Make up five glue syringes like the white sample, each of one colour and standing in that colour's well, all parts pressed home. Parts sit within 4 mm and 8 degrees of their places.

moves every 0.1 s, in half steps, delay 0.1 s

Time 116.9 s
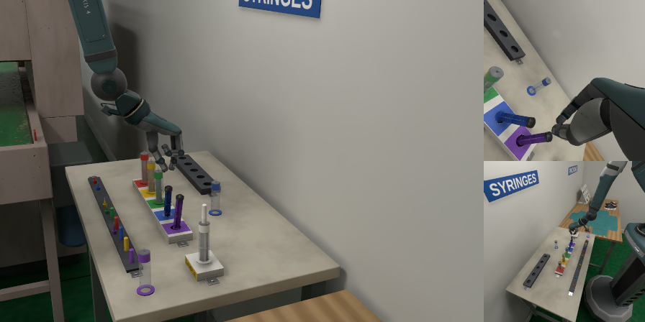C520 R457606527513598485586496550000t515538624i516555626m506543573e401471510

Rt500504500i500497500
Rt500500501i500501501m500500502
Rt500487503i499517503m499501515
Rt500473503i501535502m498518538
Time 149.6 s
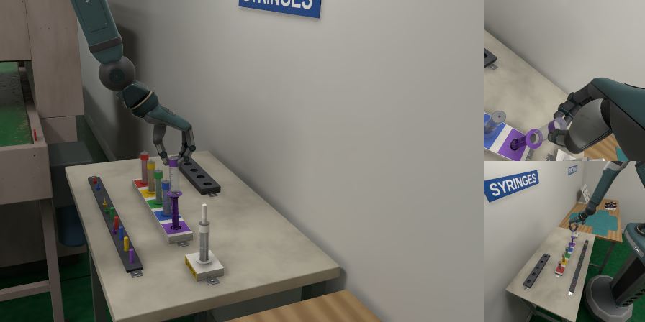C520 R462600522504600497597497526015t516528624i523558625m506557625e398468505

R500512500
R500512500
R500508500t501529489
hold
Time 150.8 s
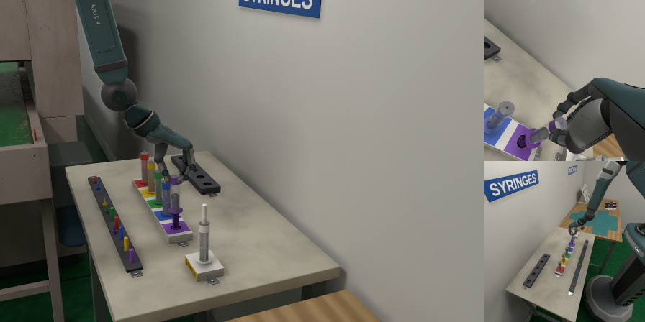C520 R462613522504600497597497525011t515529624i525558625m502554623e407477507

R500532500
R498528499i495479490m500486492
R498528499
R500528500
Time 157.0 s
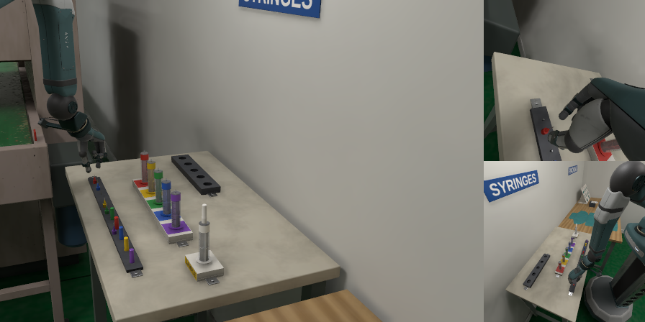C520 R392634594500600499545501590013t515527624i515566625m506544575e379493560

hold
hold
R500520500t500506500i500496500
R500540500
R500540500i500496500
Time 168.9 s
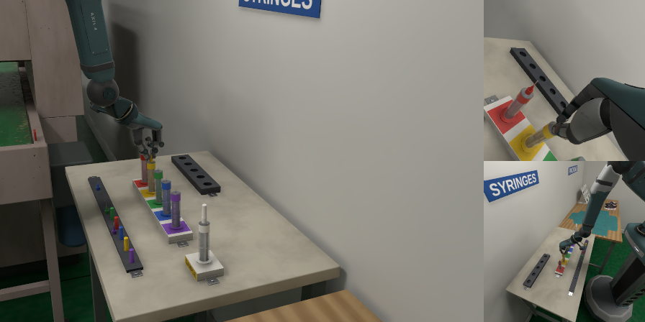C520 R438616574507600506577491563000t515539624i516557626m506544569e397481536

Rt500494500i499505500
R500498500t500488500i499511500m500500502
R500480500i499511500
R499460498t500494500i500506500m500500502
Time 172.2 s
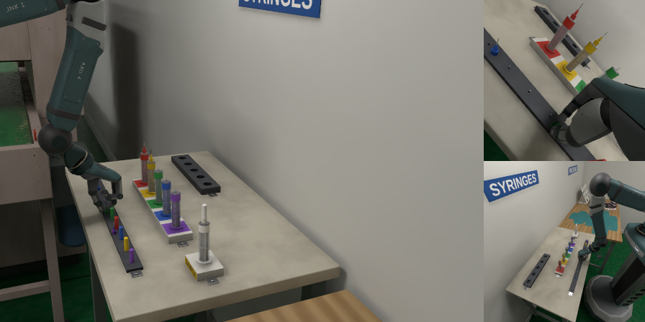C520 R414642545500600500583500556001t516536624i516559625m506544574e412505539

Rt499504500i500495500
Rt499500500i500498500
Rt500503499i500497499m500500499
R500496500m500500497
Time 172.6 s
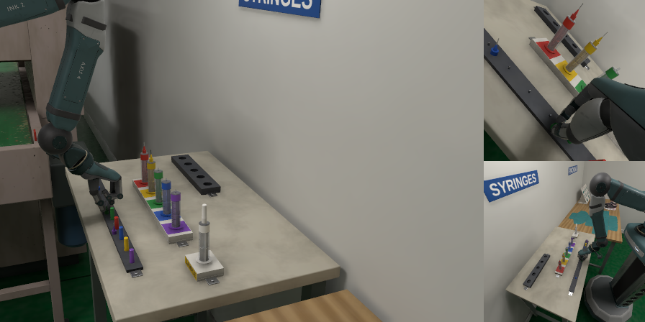C520 R414642545500600500583500556000t515538625i516555626m506544574e412505539

R500476500t501506499i501496499
R502452501t501505499m500500497
R508430502500502500500m500500498
R515416504m500500498
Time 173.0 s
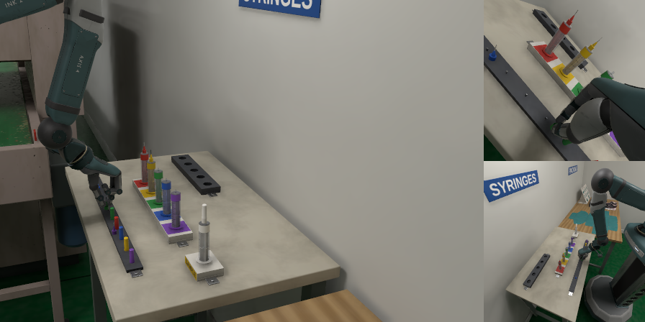C520 R414637545500600500583500556000t515539625i516555626m506544571e410499537

R522420509501502498500
R530430511501502498500
R544438515500504500500
R557444521502506501500
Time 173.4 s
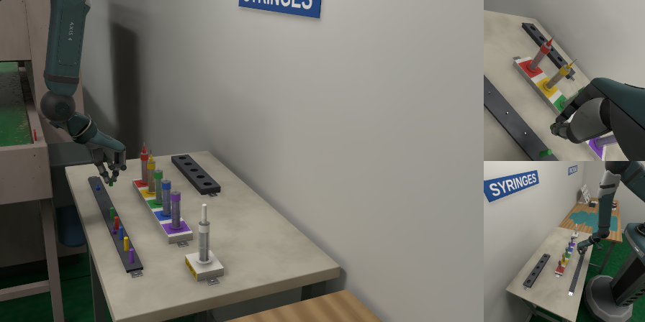C520 R418621546501600501583499555000t515539625i517555626m506544569e401481530

R574454526502506499500
R589464532501506498500
R589480532501506498500
R578494527
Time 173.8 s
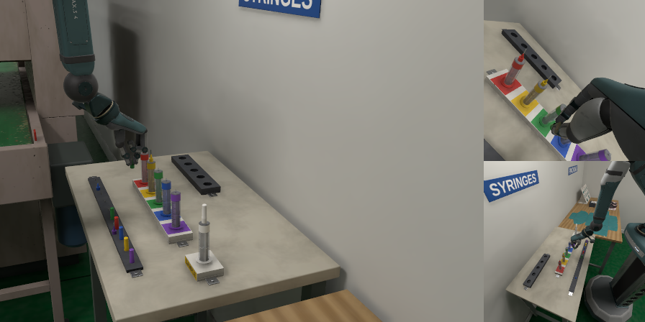C520 R433611552501600502586498552000t515539625i517555626m506544569e396472524

R557506519501504498500
R536510511
R515508504
hold
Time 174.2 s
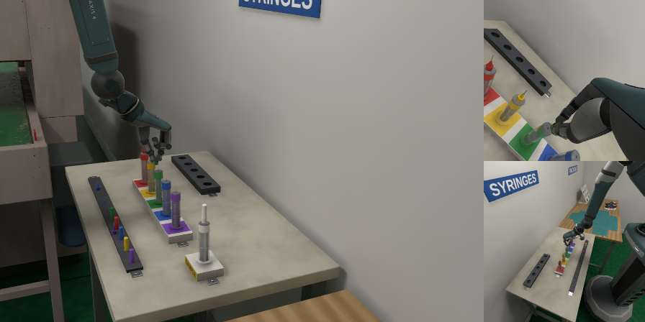C520 R446611556502600502587497549000t515539625i517555626m506544569e399475525

R500500500
hold
R500502500
R498506499501500496500
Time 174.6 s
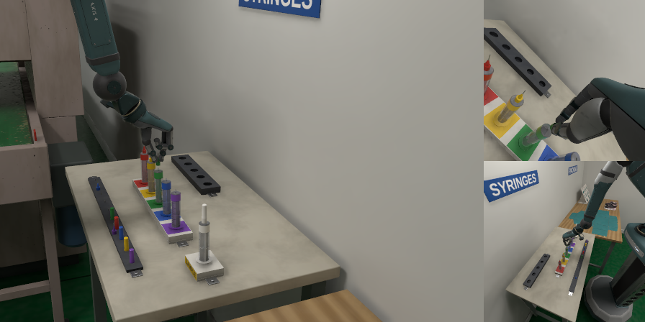C520 R446612556502600502587497549000t515539625i517555626m506544569e399476525

R498510501504500495500
R499512502
R502514501
R500512500
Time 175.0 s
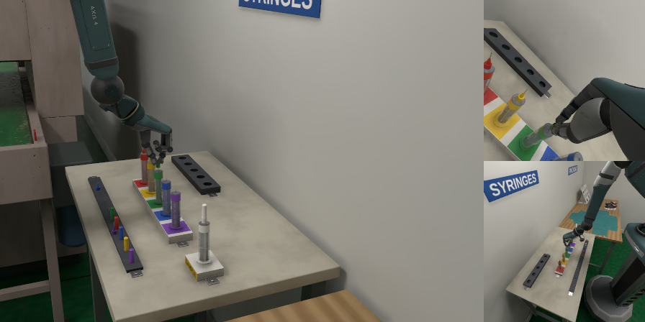C520 R446613557505600504587494549000t515539625i517555626m506544569e401478526

R500512500
R500512500
R500514500
R498516499
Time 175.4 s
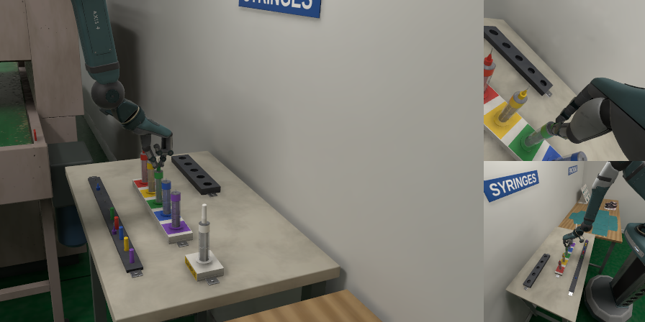C520 R446616557505600504587494549000t515539625i517555626m506544569e402480527

R498516499
hold
hold
R501508498t501503499i500496499
R501502498t500501500i500499500
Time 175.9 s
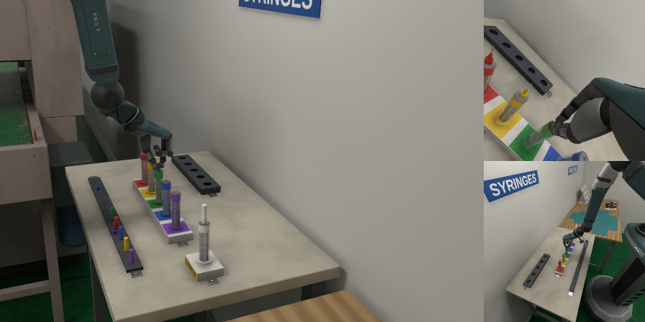C520 R446616557505600504587493549000t515539625i517555626m506544569e403480527

R500502500t500499500i500501500
R498502499t500497500i500503500
Rt500495500i500505500
R500500500t500487500i499513499m500500502
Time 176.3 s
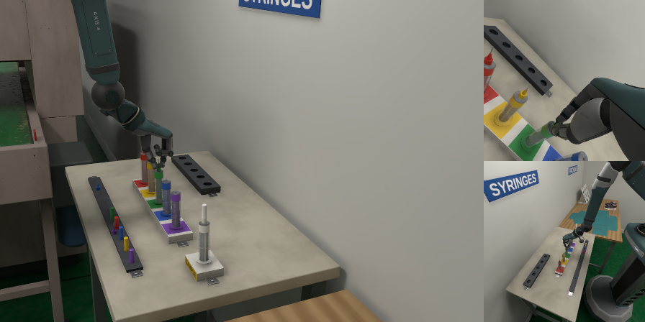C520 R446616557505600504587494549000t515538625i516556626m506544569e402480527

R500482500t500487500i499511499m500499503
R498460499t500493499i499506499m500499503
R491456504500498500500t500499500m500500502
R478464510500494500500m500500502
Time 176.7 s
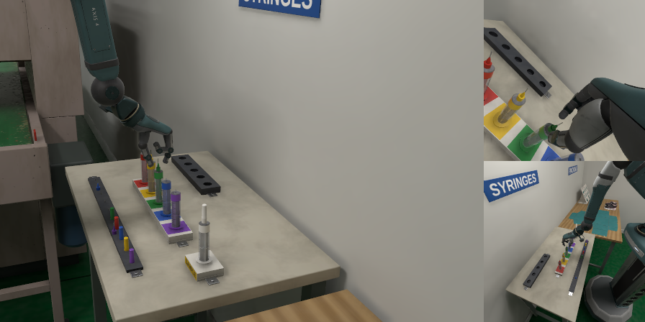C520 R446612557505600504587494549015t515526624i516567625m507543572e400477525

R453480526500488500500
R430494540499482502500
R413502548498476501500
R406506552498474501500
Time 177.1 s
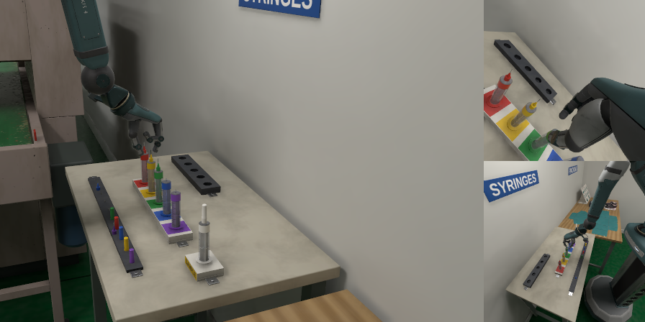C520 R437608561504600504583494556013t515527625i515567625m507543574e393472527

R405512554497474503500
R408520552499474504500
R408530552497474503500
R411540549497474503500
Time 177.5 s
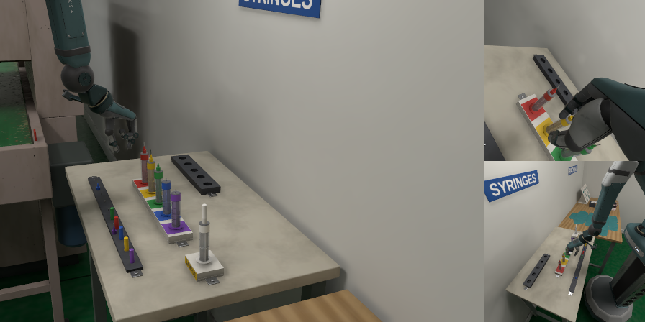C520 R418610571502600502571497571013t515527625i515567625m507543574e387472535

R420556546498476501500
R433572539499480502500
R452578528499486502500
R470572516499492502500
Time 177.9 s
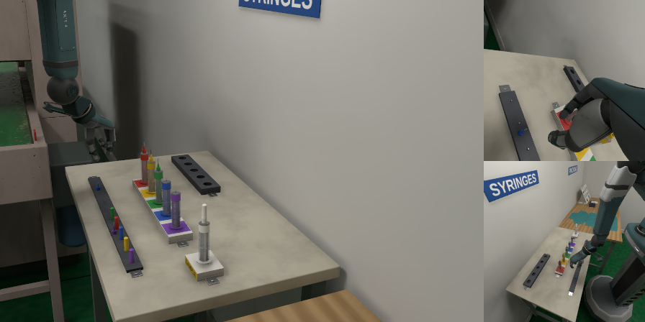C520 R402621580501600501557499582013t515527625i515567625m507543574e384481548

R486558506
R493540502
R498520501
hold
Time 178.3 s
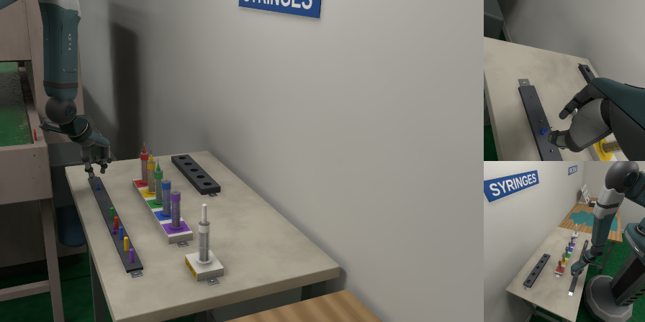C520 R398634582500600500554500584013t515527625i515567625m507543574e386493556

R500500500
hold
R500504500t500506499i500496500
R500520500
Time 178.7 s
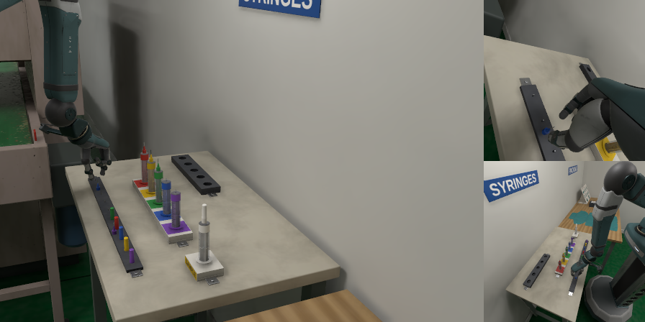C520 R398635582500600500554500584013t515527625i515567625m507543574e386494557

R500536500t500505500i500496500
R500536500t500503500i500496500
R500526500t500503500i500496500
R500514500t500504500i500496500
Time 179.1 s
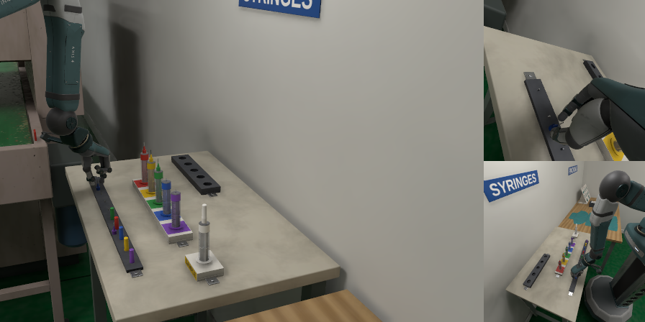C520 R398641582500600500554500584005t515533624i515562625m507543574e388500559

Rt500504500i500495500
Rt500504500i500495500
Rt500504500i501495500
Rt500504500i501495500
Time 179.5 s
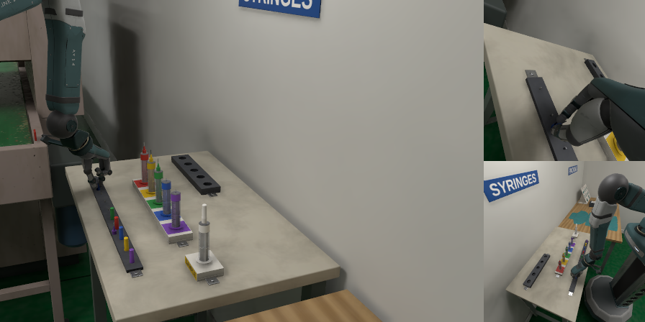C520 R398642582500600500554500584000t515537624i516557626m507543574e388502560

Rt500500499i500498500
Rt500502499i500497499m500501499
Rm500500498
R500496500t501505499i501496499m500500497
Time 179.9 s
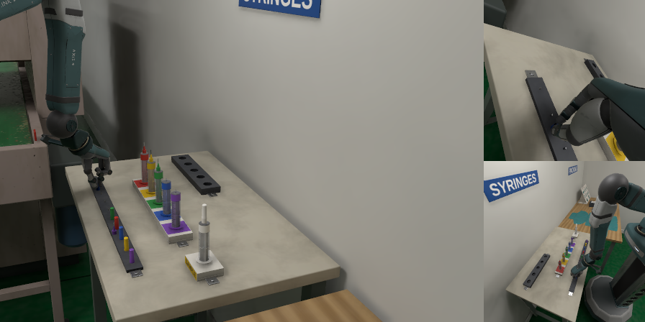C520 R398642582500600500554500584000t515538624i516555626m507543573e388502560

R501476498m500500497
R506450495
R516426488498504499500t500504499m500500498
R529412477500510500500
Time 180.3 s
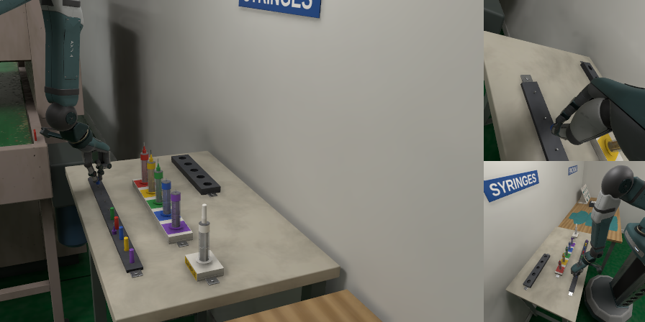C520 R399635582500600500555500584000t515539624i517555626m507544570e387496558

R545414465500516500500
R560424453500522500500
R572440444498524501500
R580454438498528499500
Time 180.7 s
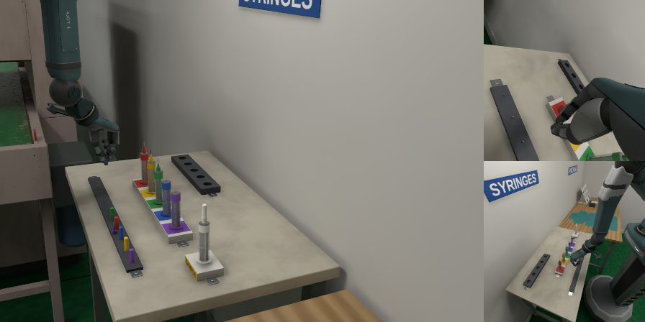C520 R409618574500600501565500576000t515539624i517555626m507543569e387479544

R585466435500528500500
R588474432500530500500
R591482431498528499500
R591488429498528499500
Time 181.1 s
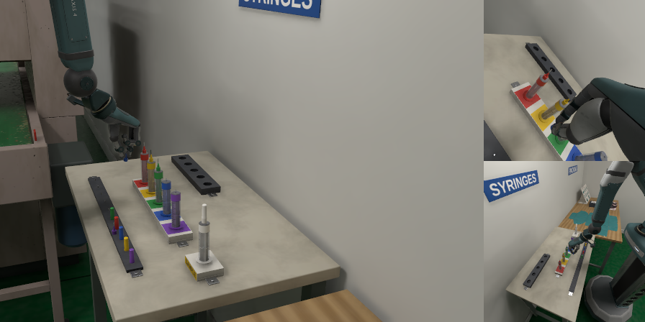C520 R426611561500600500579500561000t515539624i517555626m507543569e391473531

R590494428500528500500
R590496428501526498500
R582500434499522498500
R571504441498520499500
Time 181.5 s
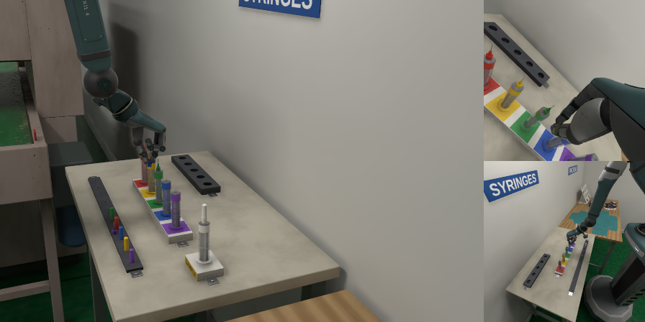C520 R444610547500600500590500544000t515539624i517555626m507543569e397472521

R552508459500514500500
R533510472500508500500
R515508485
R506502493
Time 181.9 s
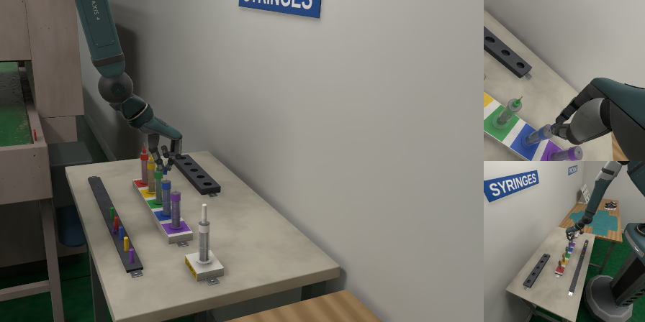C520 R454611540499600500593501536000t515539624i517555626m507543569e402475516

R501500496501500498500
hold
hold
R498502499505504497500
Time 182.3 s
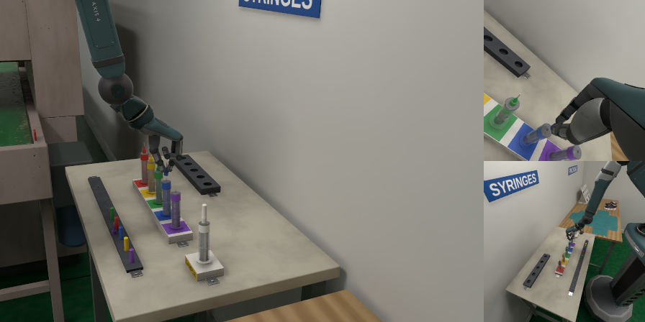C520 R454612539500600500593500536000t515539624i517555626m507543569e403475516

R498504499508508494500
R498506499507506496500
R498508499
R500512500
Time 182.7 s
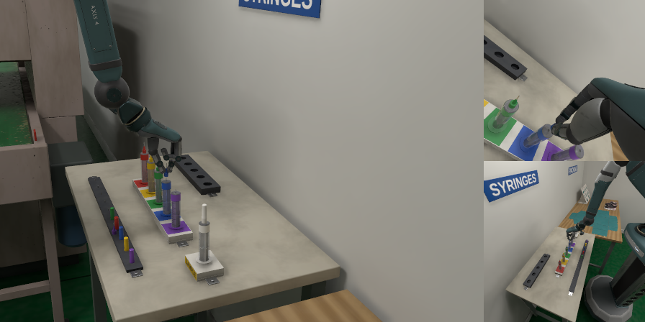C520 R454613539503600504595496532000t515539624i517555626m507543569e404476516

R500512500
R500510500
R500510500
R500514500
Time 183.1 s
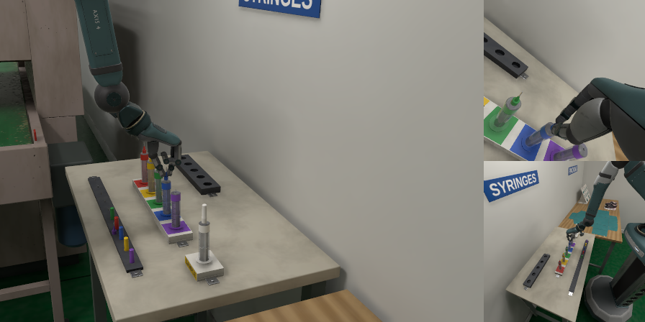C520 R454615539503600504595496532000t515539624i517555626m507543569e405478517

R500514500
R500514500500500500500
R500514500
hold
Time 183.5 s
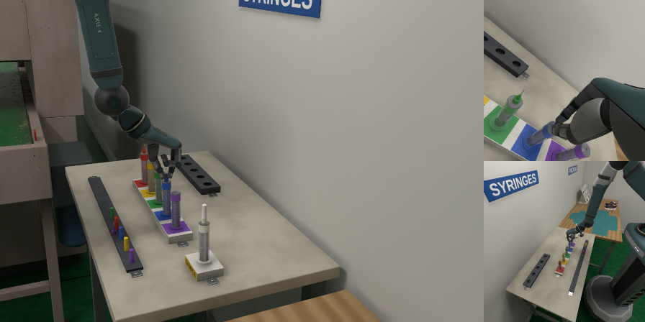C520 R454616540503600504595495532000t515539624i517555626m507543569e407480517

hold
R501506498t501502500i500498499
R499500498t501500500i500499500
Rt500498500i500502500
R500502500t500496500i500504500
Rt500489500i499511499m500500501
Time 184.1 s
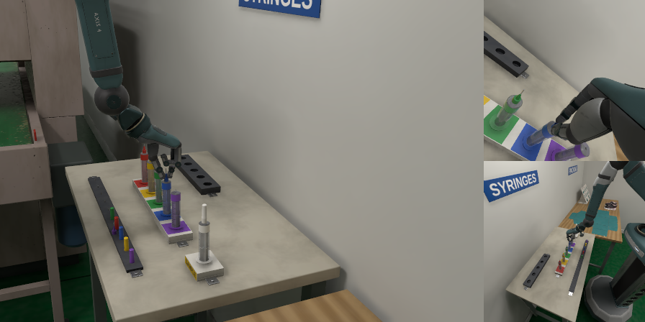C520 R454616539503600504595496532000t515538624i516556626m507543569e406479517

R500496500t500486500i499513499m500500503
R500476500t500492500i499509499m500500502
R499458498i499503500m500500502
R486458490t500501500m500500502
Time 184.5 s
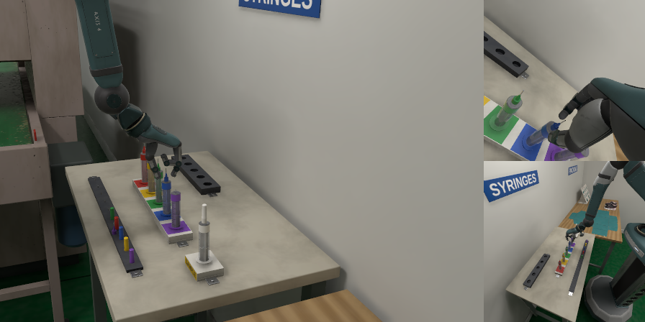C520 R454614539503600504595496532014t515526624i516567625m507543571e405478516

R473470480500502500500i500499500
R450482463499504502500m500500502
R432492449498506501500i500499500
R430500448498506501500
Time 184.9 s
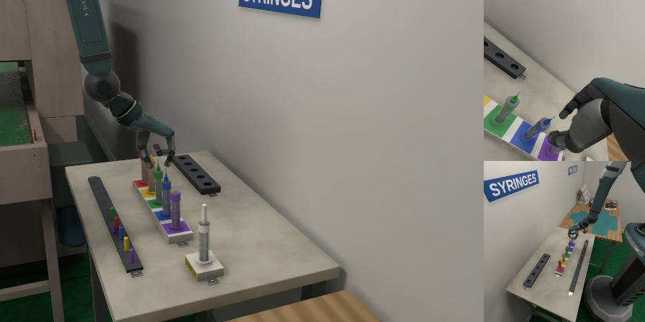C520 R448608535503600504595496531013t515527624i515567625m507543573e399471513

R441508454498504501500
R460530459497506503500
R474554461497506503500
R470576466497504503500
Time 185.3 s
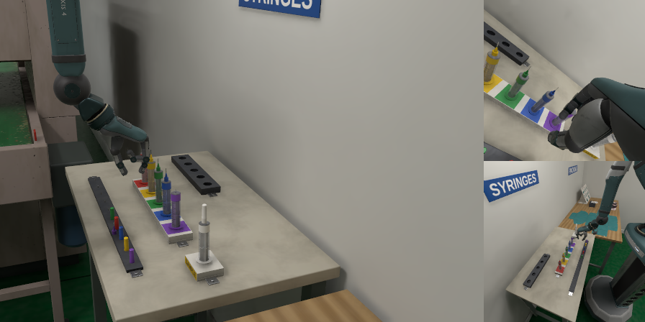C520 R435610525502600502596497527013t515527624i515567625m507543574e400470510

R461586470498502501500
R457578477498502501500
R463562483
R478550489
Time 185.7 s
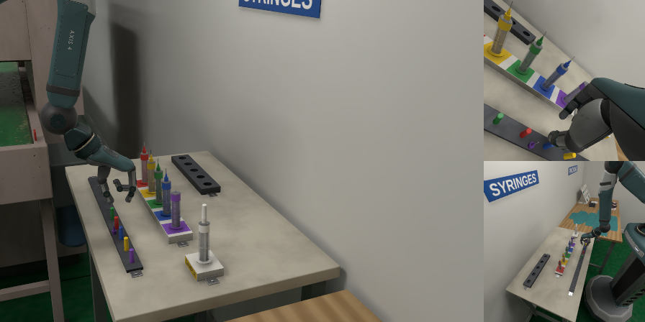C520 R428626519501600501597499525013t515527624i515567625m507543574e414487512

R491540495
R498522499
hold
R500500500
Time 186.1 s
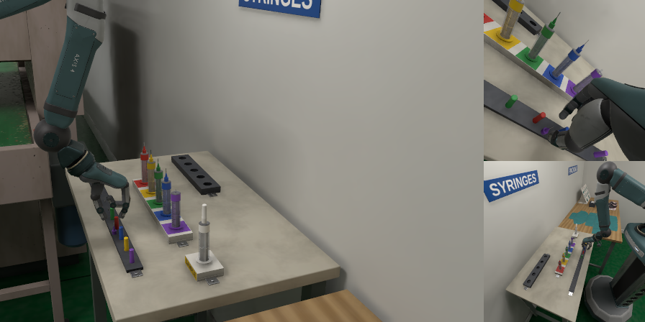C520 R425634518500600500597500525013t515527624i515567625m507543574e420497513

R500500500
R500504500t500505500i500495500
R500522500499500502500
R500538500t500505500i500495500
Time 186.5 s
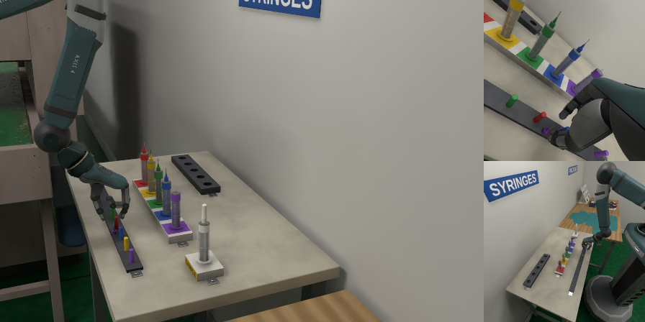C520 R425635518500600500597500525012t515528624i515566625m507543574e420497513

R500538500t500505500i501495500
R500526500t500504500i501495500
R498514499t500504500i501495500
Rt500505500i500495500
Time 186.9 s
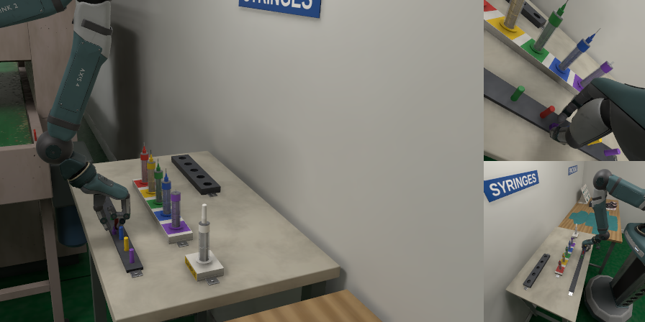C520 R425642518500600500597500525003t515534625i516559626m507543574e423505513

Rt500505500i500495500
Rt500505500i501495500
Rt500501499i501498499
R500500500t500503498i501496498m500500498
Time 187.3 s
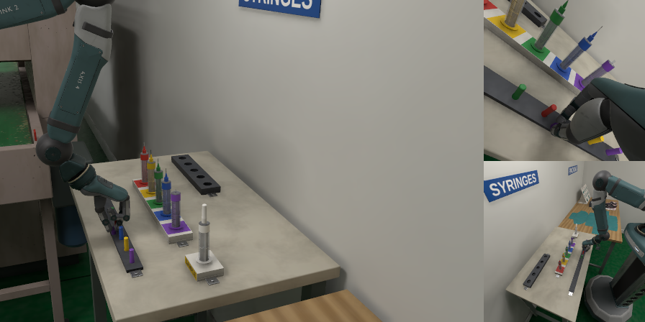C520 R425642518500600500597500525000t515538625i516555626m507543574e423505514

hold
Rt500506499i500495499m500500497
R500496500t501506499m500500497
R502476501
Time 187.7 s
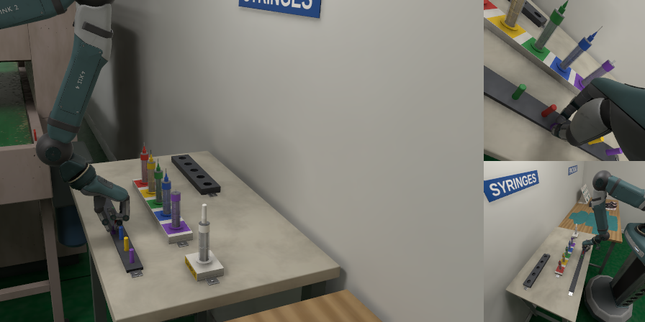C520 R425642518500600500597500525000t515538624i517554625m507543572e423505514

R502452501
R506438502
R512436501498498499500
R526432505
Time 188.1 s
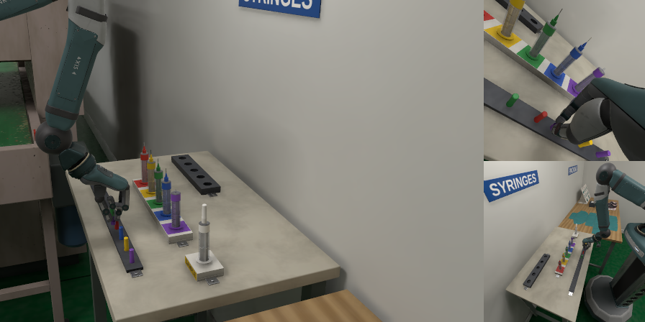C520 R425634518500600500597500525000t515538624i516554626m507543570e419496513

R540430507
R542430506
R541432503499500498500
R543444502
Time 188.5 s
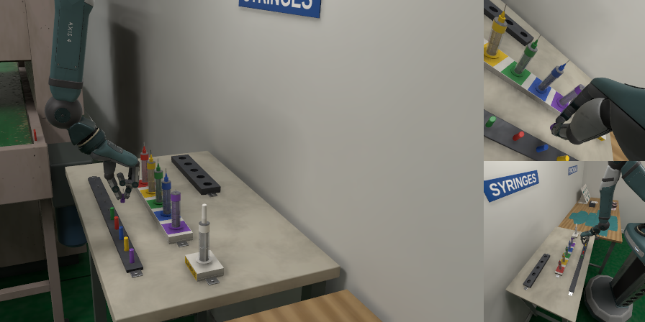C520 R432620519500600499597500525000t515538624i516554626m507543570e408479509

R553458505
R574470509
R595476511498502499500
R595488511
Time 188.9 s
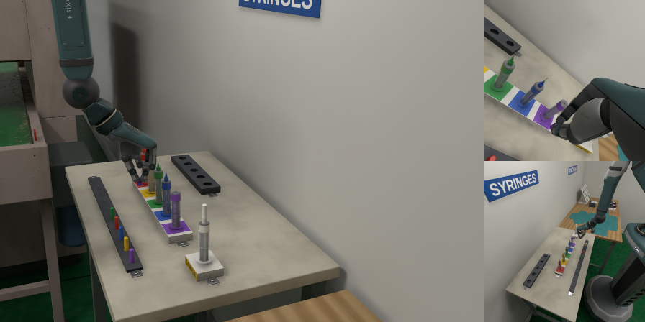C520 R444610520501600498597499525000t515538624i516554626m507543570e401471507

R583500509
R557514506
R530522503
R511518499
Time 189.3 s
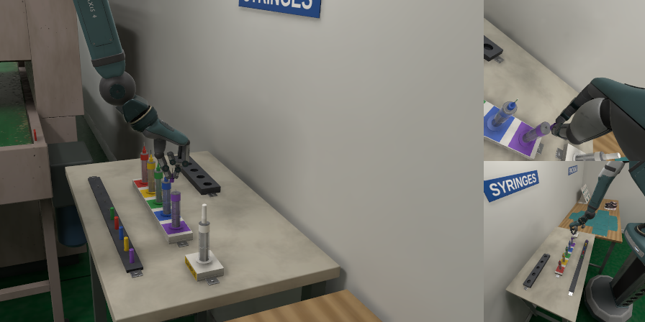C520 R461609522501600497597500525000t515538624i516554626m507543570e404474506

hold
R500500500
hold
hold
R496502499505506497500
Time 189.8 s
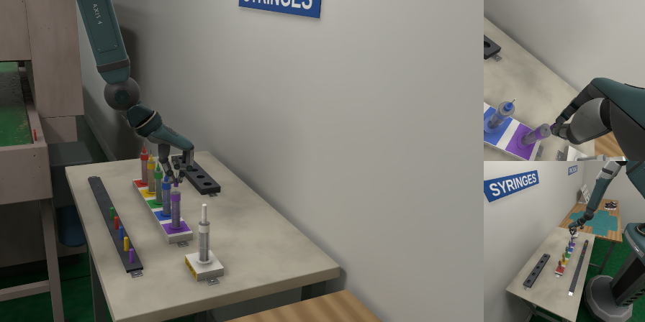C520 R462612522501600497597499525000t515538624i516554626m507543570e406476507

R494504500510512495500
R496506501509510496500
R500508500
R502510501
